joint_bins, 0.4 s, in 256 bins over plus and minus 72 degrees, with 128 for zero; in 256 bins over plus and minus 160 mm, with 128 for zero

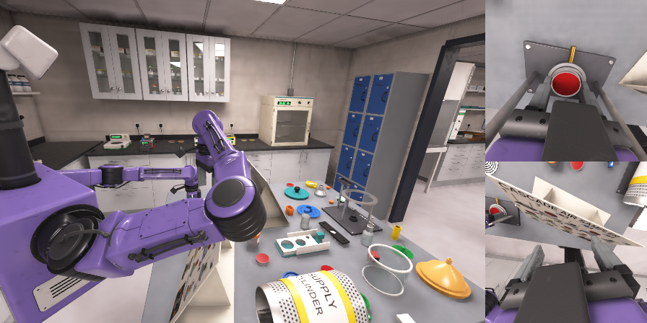R joints 127 60 80 111 -16 -132 125, 421 -241 343, -1 0 -100, -39 -92 0, 94. L joints 77 6 97 49 -71 -104 30, 616 38 55, -1 0 -100, -71 -70 1, 55. Torso joints 822. Base. Camera -56 -644 646, 82 48 -32, 51 -86 4

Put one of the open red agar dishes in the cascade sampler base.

128 128 128 128 128 128 128 255 128 127 128 127 128 128 128 176 128 128 128 128
